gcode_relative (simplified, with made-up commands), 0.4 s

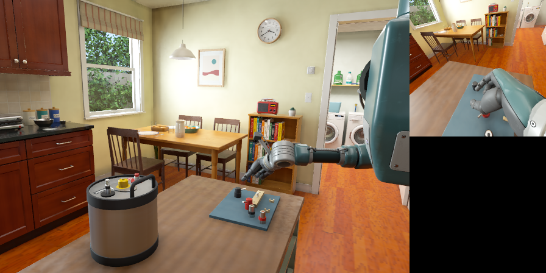R 457 -424 964, 67 7 -73, 10 -99 0, 12, tips 15 28 125, 15 66 126, 6 44 74, -10 41 66, -22 40 59. Base. Camera 147 521 1310, 46 -87 -19, -88 -47 2

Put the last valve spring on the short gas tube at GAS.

G91 G1 X-31.9 Y-71.0 Z-51.4 A0.3 B-0.1 C-3.7 S12.0
